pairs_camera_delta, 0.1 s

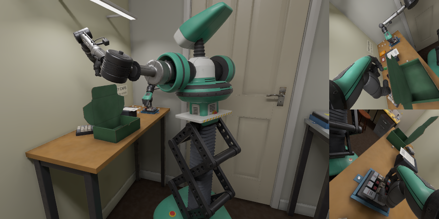R -131 -8 1423, -1 97 26, -30 24 -92, 10, tips 18 29 107, 18 63 108, 6 45 63, -10 42 56, -22 41 51. L -338 -176 914, -1 96 27, -20 26 -95, 16, tips 17 -25 107, 17 -69 108, 7 -43 74, -10 -40 66, -21 -39 60. Base. Camera 392, 0 -97 -26

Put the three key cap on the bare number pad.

R: position x=+0 y=-7 z=-2 rotation rx=+0.0 ry=+0.5 rz=+0.1 grip=+3 thumb thumb_x=+0 thumb_y=-3 thumb_z=+0 index index_x=+0 index_y=+5 index_z=+0 middle middle_x=+0 middle_y=-1 middle_z=+2 ring ring_x=+0 ring_y=+0 ring_z=+2 little little_x=+1 little_y=-1 little_z=+1 | L: position x=+0 y=+0 z=+0 grip=-1 thumb thumb_x=+0 thumb_y=+0 thumb_z=+0 index index_x=-1 index_y=+0 index_z=+0 middle middle_x=+0 middle_y=+0 middle_z=+0 ring ring_x=+0 ring_y=+0 ring_z=+0 little little_x=+0 little_y=+0 little_z=-1
